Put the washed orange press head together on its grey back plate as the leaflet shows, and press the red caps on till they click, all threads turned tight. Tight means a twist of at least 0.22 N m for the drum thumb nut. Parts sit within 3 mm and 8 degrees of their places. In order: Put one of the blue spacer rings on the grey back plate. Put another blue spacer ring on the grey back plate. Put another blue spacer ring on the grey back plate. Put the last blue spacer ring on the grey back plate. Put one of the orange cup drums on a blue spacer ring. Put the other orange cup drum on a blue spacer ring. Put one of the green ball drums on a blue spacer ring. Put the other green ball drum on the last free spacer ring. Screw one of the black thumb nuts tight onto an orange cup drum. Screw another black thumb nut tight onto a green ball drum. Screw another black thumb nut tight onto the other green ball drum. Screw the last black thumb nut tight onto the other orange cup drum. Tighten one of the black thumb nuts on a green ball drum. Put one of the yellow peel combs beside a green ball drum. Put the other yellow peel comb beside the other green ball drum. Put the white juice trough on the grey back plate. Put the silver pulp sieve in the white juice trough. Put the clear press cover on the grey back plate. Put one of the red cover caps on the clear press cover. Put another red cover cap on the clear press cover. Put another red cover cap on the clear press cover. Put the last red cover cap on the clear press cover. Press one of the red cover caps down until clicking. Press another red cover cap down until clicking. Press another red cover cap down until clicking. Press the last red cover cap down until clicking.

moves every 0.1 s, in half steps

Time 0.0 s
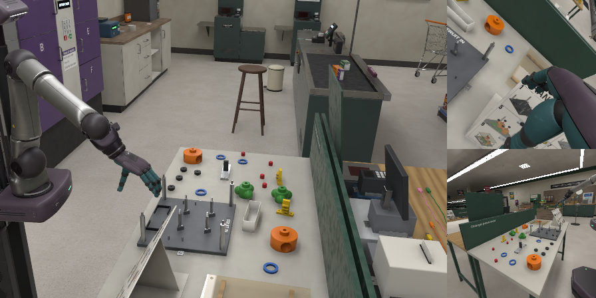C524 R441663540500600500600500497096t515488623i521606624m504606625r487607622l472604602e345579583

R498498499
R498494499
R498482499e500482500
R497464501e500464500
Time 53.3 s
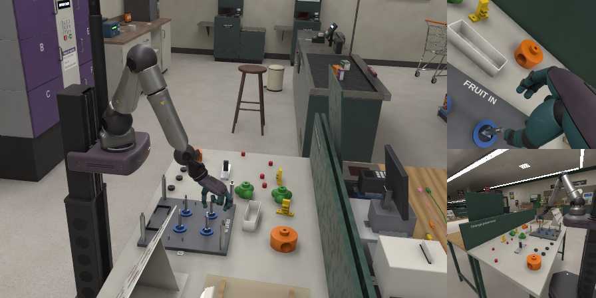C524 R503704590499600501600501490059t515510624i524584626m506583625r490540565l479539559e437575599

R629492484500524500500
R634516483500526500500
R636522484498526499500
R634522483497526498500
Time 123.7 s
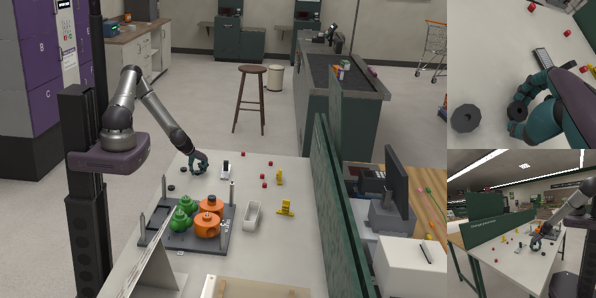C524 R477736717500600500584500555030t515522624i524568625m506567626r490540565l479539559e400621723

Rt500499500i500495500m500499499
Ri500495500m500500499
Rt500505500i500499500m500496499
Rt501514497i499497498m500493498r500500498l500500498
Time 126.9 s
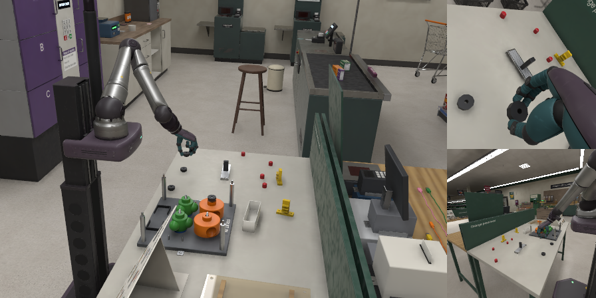C524 R464707708500600499592500539025t515524624i524564625m506564625r490543556l478541551e397594738

hold
hold
hold
hold
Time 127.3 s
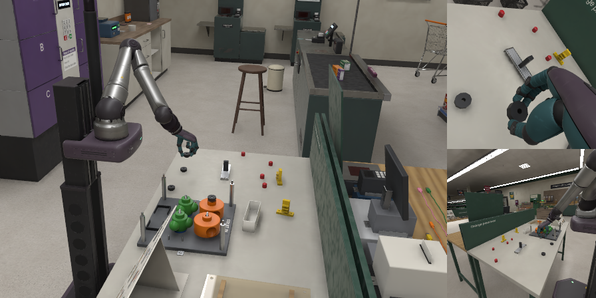C524 R465707706500600500592500539025t515524624i524564625m506564625r490543556l478541551e397594737

hold
hold
hold
R499484497
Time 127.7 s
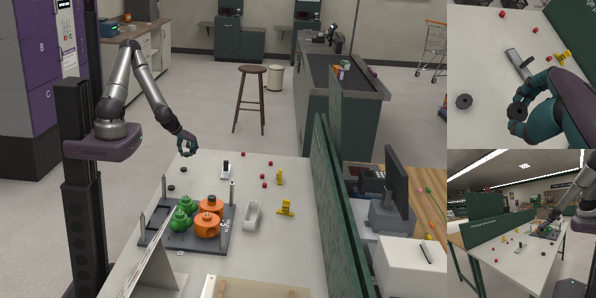C524 R464707706500600500592500539025t515524624i524564625m506564625r490543556l478541551e397594737

R500466493
R499448474
R500444447500502500500e505438447
R502452411500504500500t500519495e536454454
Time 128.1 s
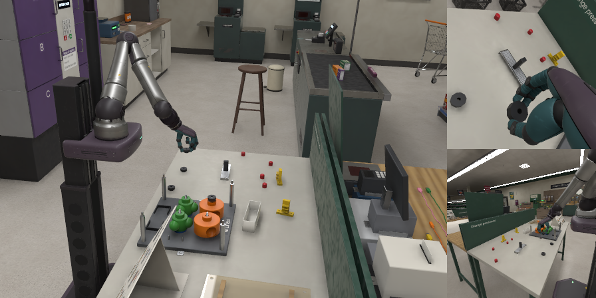C524 R464699701500600500592500539025t515524624i524564625m506564625r490543556l478541551e396586731

R504464385500506500500e570474462
R503480366500506500500e607492467
R504490357500506500500e632508463
R504500357500506500500e650520452
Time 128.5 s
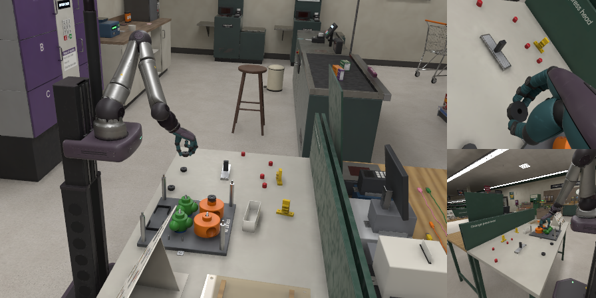C524 R465695679500600500593500536025t515524624i524563625m506564625r490543556l478541551e411583724

R504506357500506500500e656528437
R504510357500508500500e657534419
R503512354500508500500e650538404
R503512354500508500500e639540390
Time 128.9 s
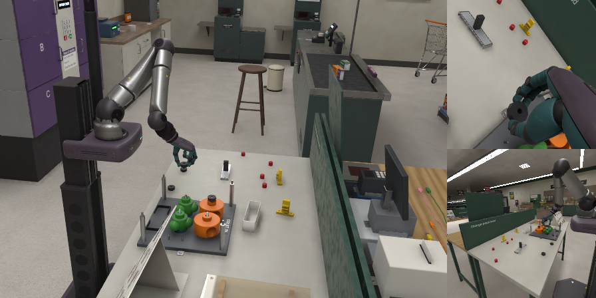C524 R466697655500600500595500532025t515524624i524563625m506564625r490543556l478541551e438588712

R503514354500508500500e623544382
R502514356500508500500e607544374
R501514358500508500500e590546372
R502514356500508500500e575546370
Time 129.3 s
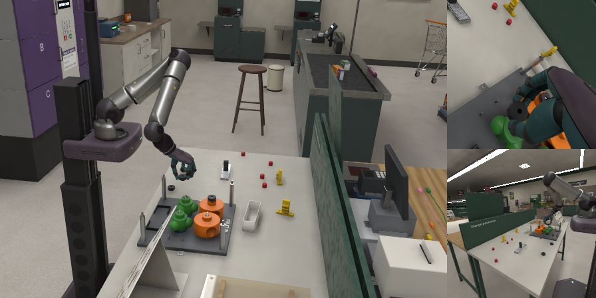C524 R467699631500600500596500528025t515524624i524563625m506564625r490543556l478541551e457595691

R501516358e560546371
R501518358500506500500e549548371
R501518362500506500500e536548377
R501520374500506500500e527546389
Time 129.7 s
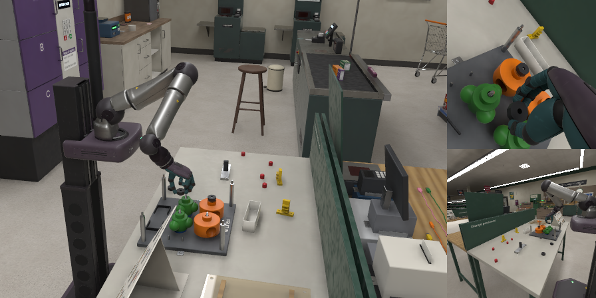C524 R467703607500600501597500524025t515524624i524563625m506564625r490543556l478541551e466603668

R502522393
R501526422498502499500
R501530454498502499500
R499522478
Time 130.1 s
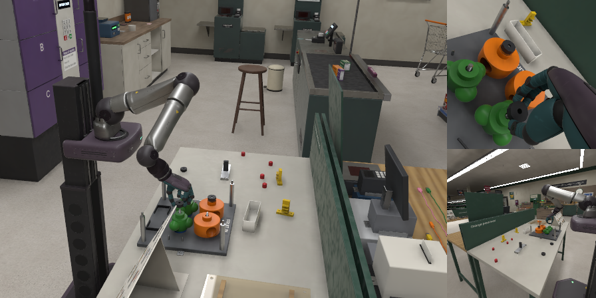C524 R467707594500600500597500523025t515524624i524563625m506564625r490543556l478541551e468610654

hold
R498502499
hold
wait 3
R496500502
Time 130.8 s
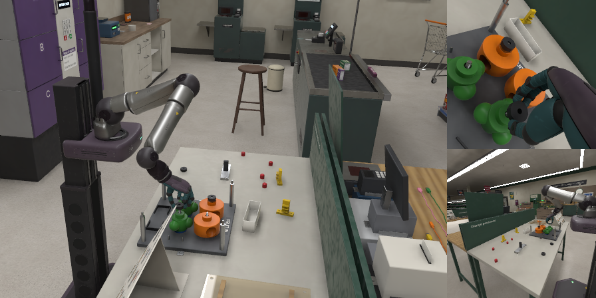C524 R467708594500600500597500523025t515524624i524563625m506564625r490543556l478541551e468611653

hold
hold
hold
R500502500
R502506501
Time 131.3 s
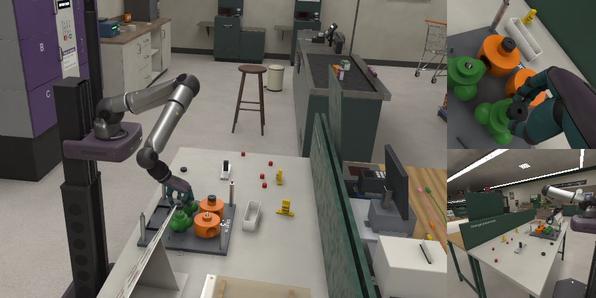C524 R467709594500600500597500523025t515524624i524563625m506564625r490543556l478541551e468611653

R502512501501500503500
R500516500
R499516502
R499516502500508500500
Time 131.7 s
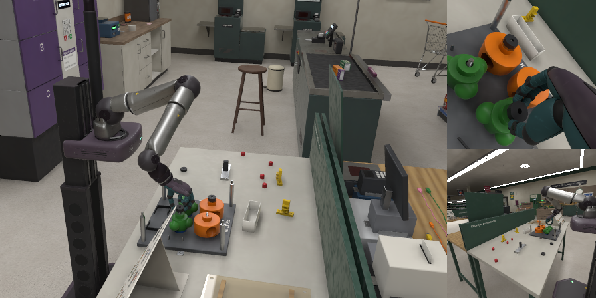C524 R468711594499600500597501522025t515524624i524563625m506564625r490543556l478541551e469613653

R500510500498546499500
R498506499498590499500e497480561
R498500499498624499500
R497502498500638500500e486466612
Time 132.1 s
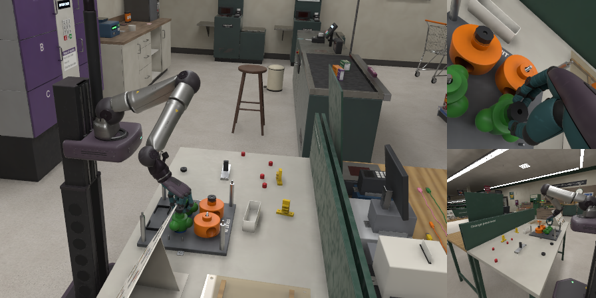C524 R468712594499600500596501473025t514523624i524563625m506564625r490543556l478541551e469610661

R497502498500642500500
R495502497500640500500t503520495e469454607
R494500499498634499500
R493502500500628500500
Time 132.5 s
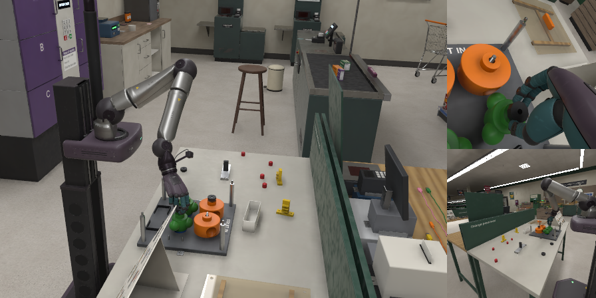C524 R468712593500600502555501417025t514524624i524563625m506564625r490543556l478541551e464602677

R494502499497622501500
R496500500497620501500
R496500500499608502500e460442413
R496500502500574500500
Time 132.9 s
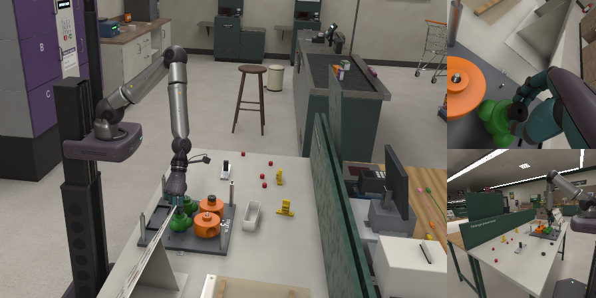C524 R467712593501600500482500402025t514524624i524563625m506564625r490543556l478541551e455588669

hold
hold
hold
hold
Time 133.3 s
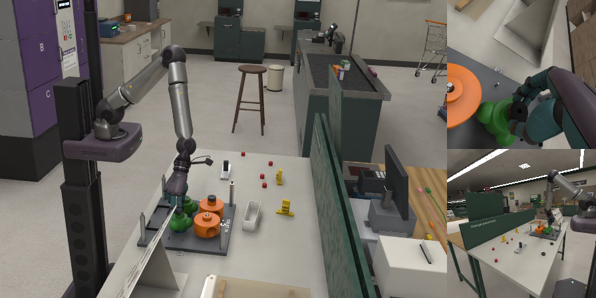C524 R467712593501600500473500404025t515524624i524563625m506564625r490543556l478541551e454586665

Rt501513497i499495498m500492497
R497500501502498501500t500503500i500499500m500498500
Rt500498500i500501500m500501500
R502500497499496502500t500496500i500503500m500503500
R517500487497480501500t500494500i500508500m500508500r500499501l500500501
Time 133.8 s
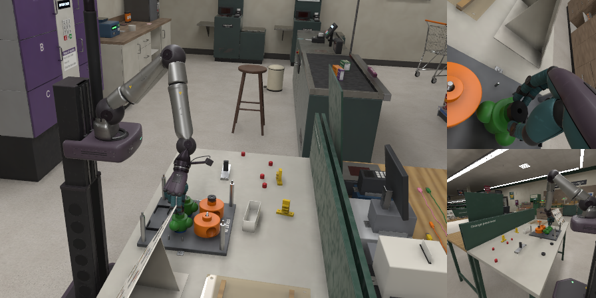C524 R467712593500600500475500403030t515521624i524566625m506567625r490543556l478541551e454586665

R533498475498458499500i499510500m500508500r500498504l500499503
R538498462500442500500t500499500i499506500m500505500r500499503
R530498455500436500500t500502500r500498506l501498506
R511500453500436500500r500499504l500500503
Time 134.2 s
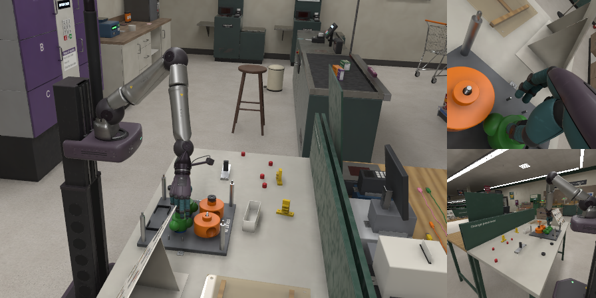C524 R473712587500600500507500400040t515518625i523574625m507573625r490541561l478539556e456589665

R494500458500436500500r500500504l500500503e541556521
R476500473500434500500t499503500r500500502l500500502
R465498489500434500500r500500502
R462498510500434500500t495500500r500500502
